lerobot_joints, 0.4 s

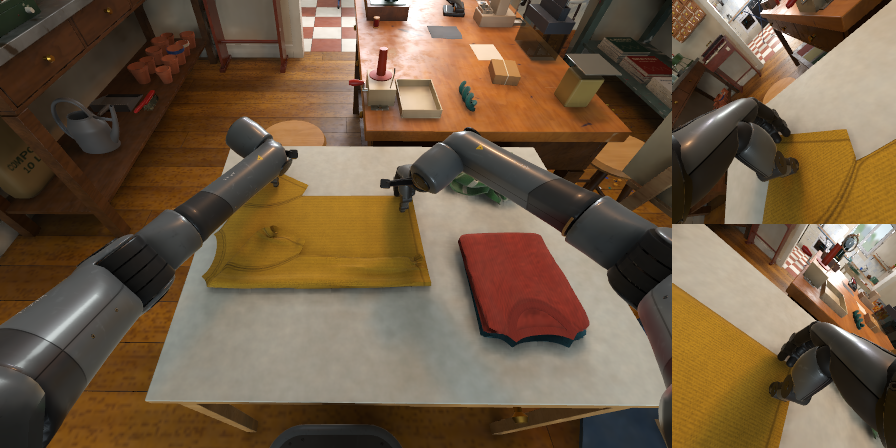R joints 49 47 -54 73 -136 52 -138, 670 -170 762, 0 0 -100, 100 -1 0, 36, tips 17 20 124, 26 73 124, 6 73 124, -15 73 121. L joints 50 21 -42 53 27 -53 36, 759 162 763, -1 0 -100, -100 1 1, 36, tips 17 -21 124, 26 -73 125, 6 -73 124, -15 -73 121. Torso joints 606. Base. Head 0 52. Camera 125 0 1354, 62 0 -79, 0 -100 0
{"right_j1.pos": 49.1, "right_j2.pos": 46.5, "right_j3.pos": -53.5, "right_j4.pos": 73.4, "right_j5.pos": -135.9, "right_j6.pos": 52.0, "right_j7.pos": -138.3, "right_grip.pos": 37, "right_thumb_x.pos": 17.0, "right_thumb_y.pos": 20.5, "right_thumb_z.pos": 123.7, "right_index_x.pos": 25.9, "right_index_y.pos": 72.6, "right_index_z.pos": 124.5, "right_middle_x.pos": 5.6, "right_middle_y.pos": 72.9, "right_middle_z.pos": 124.4, "right_ring_x.pos": -14.9, "right_ring_y.pos": 72.7, "right_ring_z.pos": 120.8, "left_j1.pos": 49.5, "left_j2.pos": 21.3, "left_j3.pos": -41.9, "left_j4.pos": 53.1, "left_j5.pos": 26.9, "left_j6.pos": -52.6, "left_j7.pos": 36.5, "left_grip.pos": 37, "left_thumb_x.pos": 16.8, "left_thumb_y.pos": -20.6, "left_thumb_z.pos": 123.6, "left_index_x.pos": 25.9, "left_index_y.pos": -72.6, "left_index_z.pos": 124.8, "left_middle_x.pos": 5.6, "left_middle_y.pos": -72.7, "left_middle_z.pos": 124.4, "left_ring_x.pos": -14.9, "left_ring_y.pos": -72.5, "left_ring_z.pos": 121.1, "t1.pos": 606.0, "forward.pos": 0.0, "left.pos": 0.0, "turn_left.pos": 0.0, "pan.pos": -0.1, "tilt.pos": 51.9}

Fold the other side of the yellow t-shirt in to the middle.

{"right_j1.pos": 48.8, "right_j2.pos": 46.2, "right_j3.pos": -53.8, "right_j4.pos": 73.1, "right_j5.pos": -136.2, "right_j6.pos": 51.5, "right_j7.pos": -138.2, "right_grip.pos": 37, "right_thumb_x.pos": 16.9, "right_thumb_y.pos": 20.6, "right_thumb_z.pos": 123.7, "right_index_x.pos": 25.6, "right_index_y.pos": 72.6, "right_index_z.pos": 125.1, "right_middle_x.pos": 5.6, "right_middle_y.pos": 72.9, "right_middle_z.pos": 124.4, "right_ring_x.pos": -15.1, "right_ring_y.pos": 72.8, "right_ring_z.pos": 120.8, "left_j1.pos": 49.6, "left_j2.pos": 20.9, "left_j3.pos": -42.1, "left_j4.pos": 52.1, "left_j5.pos": 26.9, "left_j6.pos": -51.8, "left_j7.pos": 36.4, "left_grip.pos": 37, "left_thumb_x.pos": 16.7, "left_thumb_y.pos": -20.7, "left_thumb_z.pos": 123.6, "left_index_x.pos": 25.7, "left_index_y.pos": -72.5, "left_index_z.pos": 124.8, "left_middle_x.pos": 5.6, "left_middle_y.pos": -73.4, "left_middle_z.pos": 124.5, "left_ring_x.pos": -14.9, "left_ring_y.pos": -72.0, "left_ring_z.pos": 121.5, "t1.pos": 605.9, "forward.pos": 0.1, "left.pos": 0.0, "turn_left.pos": 0.0, "pan.pos": 0.1, "tilt.pos": 51.9}
